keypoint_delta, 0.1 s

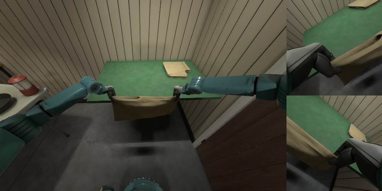R 217 492 457, -13 99 -6, -4 5 100, 0, tips 15 36 125, 17 51 126, 6 45 62. L -197 490 454, 27 96 -10, 3 -11 -99, 0, tips 16 -24 123, 20 -39 121, 5 -39 121. Base. Head 0 45. Camera 564, 0 71 71, 100 0 0

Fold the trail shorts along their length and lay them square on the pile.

R503513513500498489500500498t505534483i507468481m500500500 L501513513500499500500499491t502475492i498511493m500501499 E499500
